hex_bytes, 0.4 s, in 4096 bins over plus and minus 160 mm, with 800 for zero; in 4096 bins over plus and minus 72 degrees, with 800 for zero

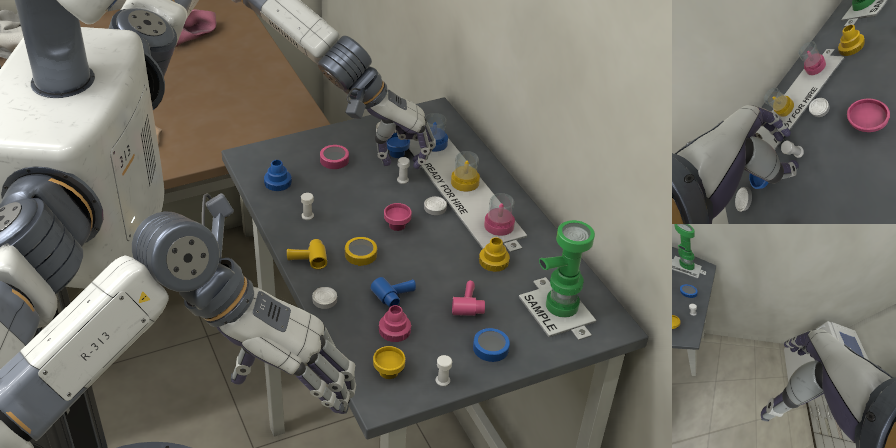R -58 867 732, 0 100 0, 99 0 -14, 96, tips 15 -12 123, 21 106 124, 4 106 125, -13 107 122, -28 104 102. L 110 1137 1479, 0 100 0, -100 0 2, 39, tips 15 -19 124, 24 -74 125, 7 -73 125, -10 -40 66, -21 -39 59. Base. Camera 1186, -1 66 75, 100 1 0

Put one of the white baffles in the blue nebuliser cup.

8008008008008008000008008008008008008008008008008008008008008008007FE7FD807800800800BA68027C680080084D80080084D800800800800800800800800800800
